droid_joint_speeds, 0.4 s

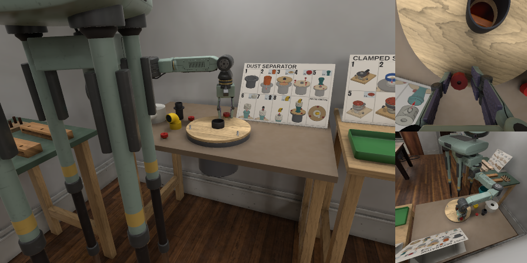R joints 10 93 88 99 87 91 79, 493 -449 51, 0 0 -100, 13 99 -1, 43. Torso joints 606. Base. Camera -599 -297 437, 92 -1 -40, -3 -100 -5

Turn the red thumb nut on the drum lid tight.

[0.00, 0.03, 0.03, 0.00, -0.01, -0.03, -2.24, 0.64, 0.002, 0.000, 0.000, 0.000]
